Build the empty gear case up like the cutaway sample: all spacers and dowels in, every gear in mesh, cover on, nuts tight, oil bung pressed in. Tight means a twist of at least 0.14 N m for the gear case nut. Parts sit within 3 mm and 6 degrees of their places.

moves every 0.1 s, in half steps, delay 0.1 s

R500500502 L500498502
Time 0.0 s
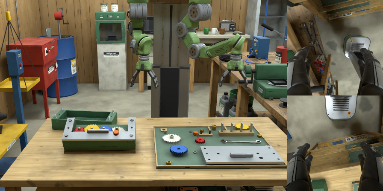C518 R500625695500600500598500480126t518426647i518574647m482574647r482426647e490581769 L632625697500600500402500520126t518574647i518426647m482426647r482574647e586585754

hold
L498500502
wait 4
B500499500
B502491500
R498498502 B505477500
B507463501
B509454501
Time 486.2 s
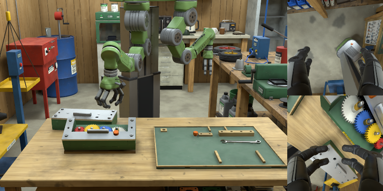C518 R467620585494600504440500420031t518477631i518524631m482523631r482476630e487583653 L610627791500600500490500401126t518574647i518426647m482426647r482574647e560591740

R603500484500468496500
R604502490500468496500
R604508496498466496500
R604514500498466496500
R602522500500468496500
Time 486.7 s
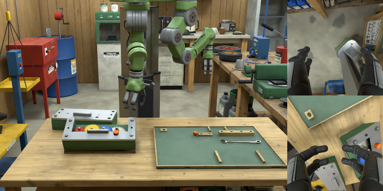C518 R496621581495600502468500405031t518476631i518524631m482523631r482476630e494586652 L610627791500600500490500401126t518574647i518426647m482426647r482574647e560591740

R598528500500468496500
R596532500500466496500
R594532501500466496500
R592532501500466496500
R592532501500466496500
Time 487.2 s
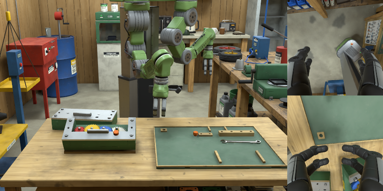C518 R521629580496600501496501400031t518477631i518524631m482523631r482476630e500591649 L610627791500600500490500401126t518574647i518426647m482426647r482574647e560591740

R590532499500466496500
R588532499500466496500
R586534497500466494500
R582532498500468494500
R570526498498474496500
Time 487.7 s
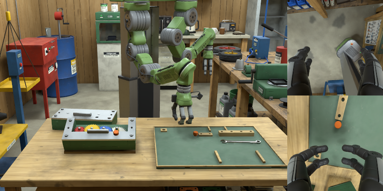C518 R546638580498600501529501404031t518477631i518524631m482523631r482476630e510595643 L610627791500600500490500401126t518574647i518426647m482426647r482574647e560591740

R552520498498480496500
R526510500500488496500
R506502500
hold
hold
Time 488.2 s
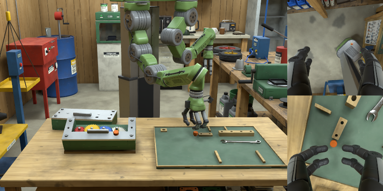C518 R558643579499600501544501410031t518476631i518524631m482523631r482476630e515595641 L611627791500600500490500401126t518574647i518426647m482426647r482574647e560591740

hold
hold
R496498500
hold
R496498500
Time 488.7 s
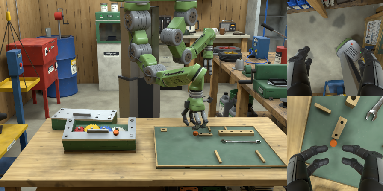C518 R558643579500600500544500410031t518476631i518524631m482523631r482476630e515596641 L611627791500600500490500401126t518574647i518426647m482426647r482574647e560591740

hold
hold
hold
R496518504
R492534507
R492536505
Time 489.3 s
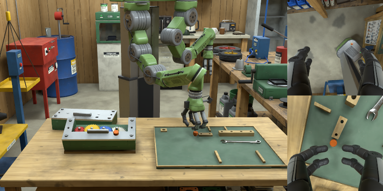C518 R557646579500600500544500410031t518476631i518524631m482523631r482476630e514597642 L610627791500600500490500401126t518574647i518426647m482426647r482574647e560591740

R496532502t500505500i500497500m500497500r500502500
R498524502t500507500i500495500m500495500r500505500
R498516502i500495500m500495500
R498508502i500495500m500495500r500505500
Rr500504500
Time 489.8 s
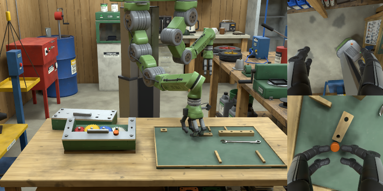C518 R557653580500600500544500410020t518483631i518519630m482519631r482480630e513599643 L610627791500600500490500401126t518574647i518426647m482426647r482574647e560591740

Rt500503497i500490495m500490495r500510495
Rt500510493i500480488m500481488r500519489
Rt500514490i500477484m500479485r500520486
Ri500478486m500486491r500514491
R500492502t500515490i500476484m500488493r500512493
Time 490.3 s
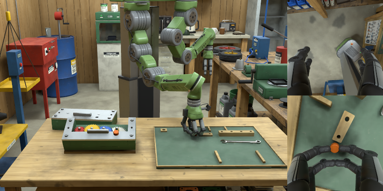C518 R556653580500600500544500410016t518484629i518516629m482506623r482494624e513599643 L610627791500600500490500401126t518574647i518426647m482426647r482574647e560591740

R500484502t501519489i500472482m500483491r500516491
R498476500r500517490
R498474500t501520488i500471481m500483489
R498482500i500471480r500518488
hold
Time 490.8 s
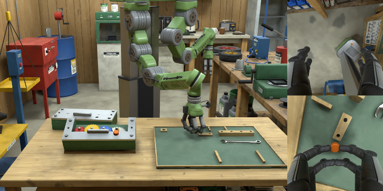C518 R556648580500600500544500410016t519484630i518516631m482505626r482494626e513598642 L610627791500600500490500401126t518574647i518426647m482426647r482574647e560591740

hold
hold
R476482502500488500500
R450466502500474500500
R434462503500468500500
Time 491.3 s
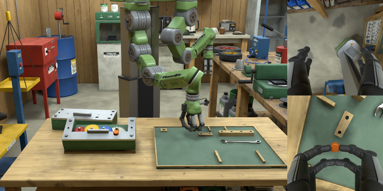C518 R552644580500600500552500414016t519485631i518516631m482505626r482494626e511598644 L611627791500600500490500401126t518574647i518426647m482426647r482574647e560591740

R426462502500464502500
R422462500500462502500i500470478m500483487r500518487
R422462500500462502500
R420464500500462502500
R420464500502462502500
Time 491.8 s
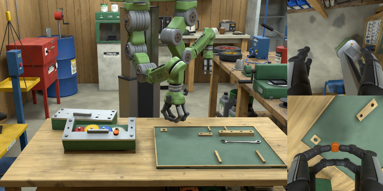C518 R531634580500600499578499438016t519485631i518516631m482505626r482494626e502594648 L610627791500600500490500401126t518574647i518426647m482426647r482574647e560591740

R418464500502462502500
R416464499500462502500
R414466499500462502500
R412468499502462502500
R412468499502462502500
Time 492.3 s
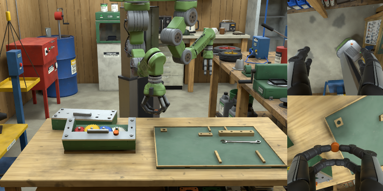C518 R511626579500600499594499466016t519485631i518516631m482505626r482494626e496588651 L610627791500600500490500401126t518574647i518426647m482426647r482574647e560591740

R410472499500462502500
R408482499500464502500
R408490501500464502500
R406498505500462502500
R404502510500462502500
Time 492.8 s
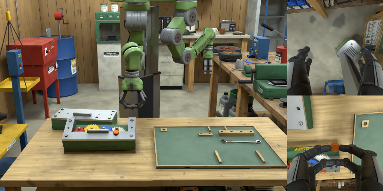C518 R483621580500600500600500504016t519485631i518516631m482505626r482494626e489580653 L610627791500600500490500401126t518574647i518426647m482426647r482574647e560591740

R405502516500462502500e478504504
R408504523500462502500e480506506
R414508535500464500500e483506515
R420512548500464500500e488508525
R426524558500462502500i501470478
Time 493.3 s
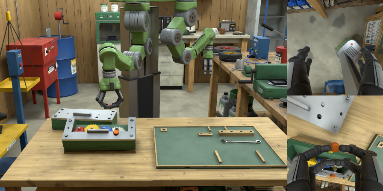C518 R459623588501600499592499539016t519485631i518516631m482505626r482494626e484581657 L610627791500600500490500401126t518574647i518426647m482426647r482574647e560592740

R432532558500462502500i501470478
R446534550500468502500i501470478
R461530537500476502500i501470478
R479518520i501470478
R494506506502496502500i502470478
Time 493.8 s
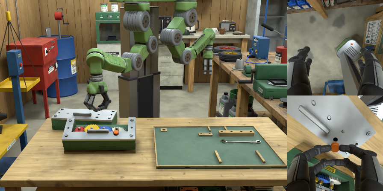C518 R446630599501600499579500561016t519485631i518516631m482505626r482494626e484584664 L610627791500600500490500401126t518574647i518426647m482426647r482574647e560592740

Ri502470478
Ri502470478
Ri502470478
Ri502470478
R500500502i502470478
Ri502470478
Ri502470478
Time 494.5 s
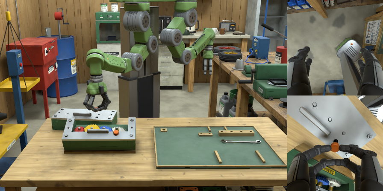C518 R446631599500600500579500562016t519485631i518516631m482505626r482494626e484584664 L610627791500600500490500401126t518574647i518426647m482426647r482574647e560592740

Ri502470478
Ri502470478
Ri502470478
R502508502i502470478
R504526502500498500500i502470478
R506534502500496500500i502470478
R502528502i502470478
R500518502i502470478
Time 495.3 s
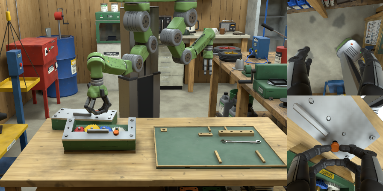C518 R447636599500600500578500563016t519485631i518516631m482505626r482494626e484587665 L610627791500600500490500401126t518574647i518426647m482426647r482574647e560592740

R500512502i502470478
R500510500498500500500i502470478
R500512500i502470478
R502518502i503471478
R502522500i503470478
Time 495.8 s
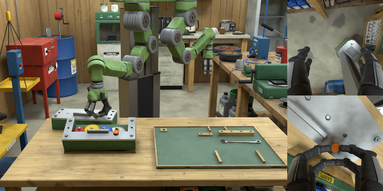C518 R446639599500600499578501563016t519485630i518516631m482505626r482494626e485589665 L610627791500600500490500401126t518574647i518426647m482426647r482574647e560592740

R502528500i503471479
R502530502t499518488i503470479
R502526500
R504526500
R504518500t501519489i500471482
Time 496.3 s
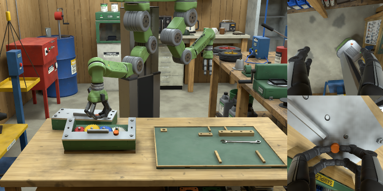C518 R446641600499600499578501562016t517484629i518516629m482505626r482494626e485590665 L610628792500600500490500401126t518574647i518426647m482426647r482574647e560592740

R504506498
R504502498
R502502500
Ri500470480
hold
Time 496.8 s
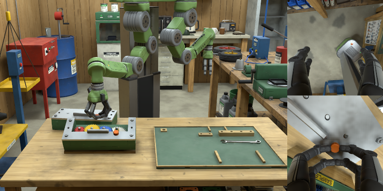C518 R446640600500600500578500563016t519484630i518516630m482505626r482494626e485589665 L610627791500600500490500401126t518574647i518426647m482426647r482574647e560592740

hold
R502500500
R502496500
hold
hold
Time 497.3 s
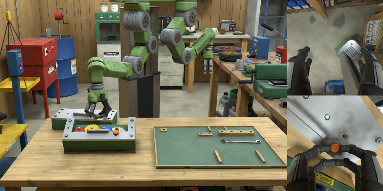C518 R446640600500600500578500563016t520484630i518516631m482505626r482494626e485589665 L610627791500600500490500401126t518574647i518426647m482426647r482574647e560592740

Rt499519487i501471478
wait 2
R502480498500508500500i501471478
R500466498500518500500i501471478
R496464496500536502500t499520486i502471477
R494478498500550500500i502471477
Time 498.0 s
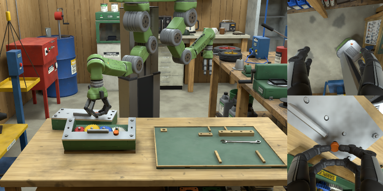C518 R446635599500600499586500551015t519484631i518515631m482505626r482494626e484588664 L610627791500600500490500401126t518574647i518426647m482426647r482574647e560592740

R494490498500548500500i502471477
R492494499502538500500i502471477
R496498498502522500500i502471477
Ri502471477
Ri502471477
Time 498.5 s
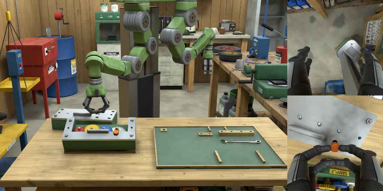C518 R445634599500600500597500524015t519484631i518516631m482505626r482494626e483588663 L610627791500600500490500401126t518574647i518426647m482426647r482574647e560592740

Ri502471477
R500500500i502471477
R500512500i502471477
R500522500i502471477
R500520500i503471477
R500516500i503471477
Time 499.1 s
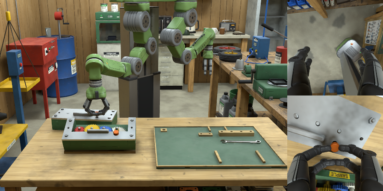C518 R445637598500600500597500524015t519484631i518516631m482505626r482494626e483589663 L610627791500600500490500401126t518574647i518426647m482426647r482574647e560592740

R500512500i503471477
R500512502t499519487i503470477
R500516500i503470477
R500520500i503471478
R500524498t501519488i503471478
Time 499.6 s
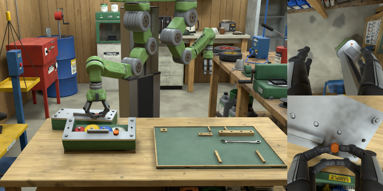C518 R445639599500600500597500524016t517484630i518516630m482505626r482494626e483591663 L610628792500600500490500401126t518574647i518426647m482426647r482574647e560592740

R500528498i503471479
R500530500i503471479
R502530500i500471481
R502530498
R502528498
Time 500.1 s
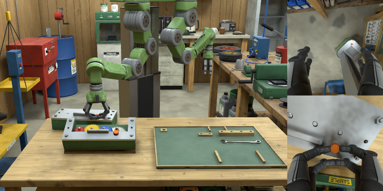C518 R444641599499600500597501524016t517484629i518516628m482505626r482494626e483592663 L611628792500600500490500401126t518574647i518426647m482426647r482574647e560592740

R502520498
R502514498
R502506498
R502500498
hold
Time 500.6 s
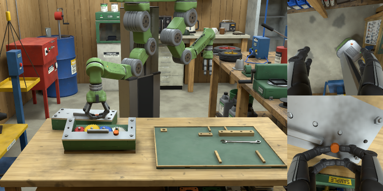C518 R445640599500600500597500524016t517484629i518516629m482505626r482494626e483592663 L610628791500600500490500401126t518574647i518426647m482426647r482574647e560592740

hold
R502502498
hold
R502502498
R502498498
R502496498
hold
Rt501520487i500471479
hold
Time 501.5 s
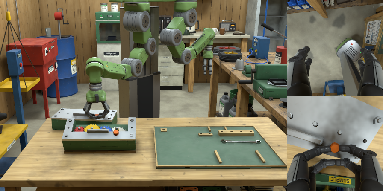C518 R445640599500600500597500524016t517484630i518516630m482505626r482494626e483592663 L610627791500600500490500401126t518574647i518426647m482426647r482574647e560592740

hold
R502484498
R502470498
R502464498498500500500
R502468500
R500484502
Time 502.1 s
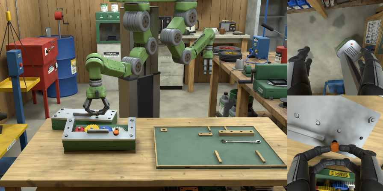C518 R445634598500600499597500524015t517484631i518516631m482505626r482494626e483589663 L610627791500600500490500401126t518574647i518426647m482426647r482574647e560592740

hold
hold
hold
hold
R500512502
